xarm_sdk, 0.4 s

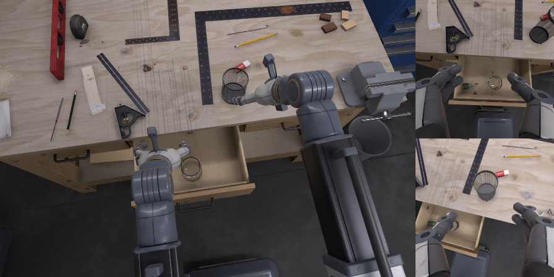R 753 -98 360, 49 17 -86, 28 -96 -3, 100, tips 0 -59 146, 12 58 147, -12 58 147. L 648 166 320, 57 0 -82, 0 -100 1, 81, tips 0 50 146, 12 -48 147, -12 -48 147. Camera 399 81 1018, 35 -5 -94, -15 -99 -1
right.set_servo_cartesian([753.1, -98.0, 359.6, -178.2, -31.1, 15.1])
right.set_gripper_position(676)
right.move_thumb(0.0, -59.2, 145.9)
right.move_index(11.5, 58.1, 146.8)
right.move_middle(-11.5, 58.1, 146.8)
left.set_servo_cartesian([647.9, 165.7, 320.0, 179.5, -35.1, 0.4])
left.set_gripper_position(545)
left.move_thumb(0.0, 49.7, 145.6)
left.move_index(11.5, -48.4, 146.9)
left.move_middle(-11.5, -48.0, 146.7)

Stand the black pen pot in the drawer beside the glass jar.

right.set_servo_cartesian([830.9, -73.7, 323.9, -180.1, -33.7, 12.1])
right.set_gripper_position(694)
right.move_thumb(0.0, -60.5, 145.6)
right.move_index(11.5, 59.7, 146.5)
right.move_middle(-11.5, 59.7, 146.5)
left.set_servo_cartesian([648.9, 172.2, 331.9, 179.6, -34.8, 1.1])
left.move_thumb(0.0, 49.4, 145.6)
left.move_index(11.5, -48.8, 146.9)
left.move_middle(-11.5, -48.3, 146.7)
